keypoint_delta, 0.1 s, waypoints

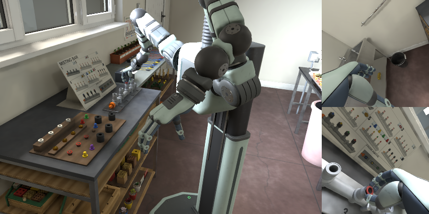R -185 561 1527, -3 100 2, -86 -4 51, 15, tips 13 25 104, 20 55 105, 5 52 105, -9 34 52. L 19 317 491, 0 100 0, 91 0 42, 81, tips 13 10 103, 18 -89 104, 3 -89 105, -11 -90 102. Base. Camera 662, 2 43 90, 100 -5 0

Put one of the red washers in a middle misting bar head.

R501499500495500501503501497t501502499i500498499m500500499r500499502 L500500501500500499500499499 B500500501
